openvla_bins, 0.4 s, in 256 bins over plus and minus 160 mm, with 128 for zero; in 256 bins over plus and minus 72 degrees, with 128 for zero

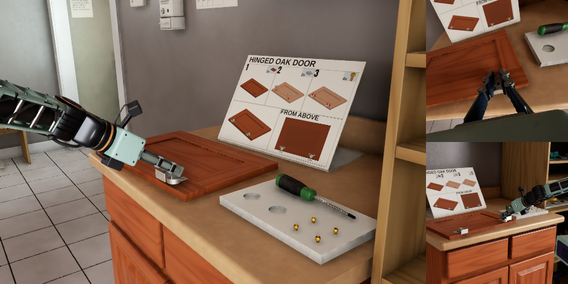R -95 60 921, 65 37 66, 64 20 -75, 15. Base. Camera 378, -3 -96 -29

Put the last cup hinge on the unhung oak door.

128 134 130 128 128 128 14 128 128 128
